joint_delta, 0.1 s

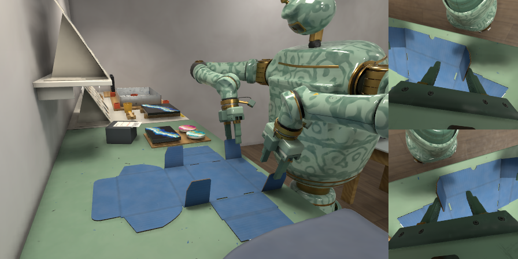R joints 102 48 -100 143 101 -77 119, 327 -101 80, 0 33 -95, 3 95 33, 60. L joints 102 55 -100 143 104 -76 108, 335 127 80, -1 -33 -94, 2 94 -33, 60. Torso joints 240. Base. Camera 781 643 391, -35 -89 -30, -93 36 2

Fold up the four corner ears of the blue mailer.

R488445503477478511533499 L495444493490465521545499 T501 B500500500
